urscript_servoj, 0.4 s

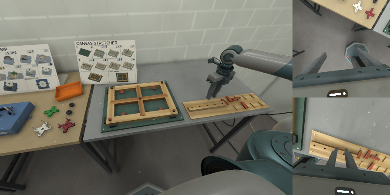R joints 75 92 -80 110 88 -87 23, 410 -599 64, -4 -3 -100, -8 -100 3, 29. L joints 119 83 -80 130 -60 115 -109, 340 432 302, 0 0 -100, 28 -96 0, 128. Torso joints 698. Base. Head -25 46. Camera 126 -34 566, 63 -29 -72, -42 -91 0
servoj([1.3089, 1.6031, -1.4041, 1.9271, 1.5324, -1.5205, 0.4081]) # right
rq_move(196) # right
servoj([2.0751, 1.4411, -1.4047, 2.2720, -1.0498, 2.0130, -1.9008]) # left
rq_move(0) # left
set_torso([0.698])
set_base([0.000, 0.000, 0.0000])
set_head([-0.4353, 0.8012])

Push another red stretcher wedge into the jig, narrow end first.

servoj([1.2914, 1.6547, -1.3958, 1.8252, 1.5337, -1.5085, 0.8069]) # right
servoj([2.0782, 1.4379, -1.4027, 2.2683, -1.0460, 2.0171, -1.8991]) # left
set_torso([0.695])
set_base([0.000, 0.000, 0.0003])
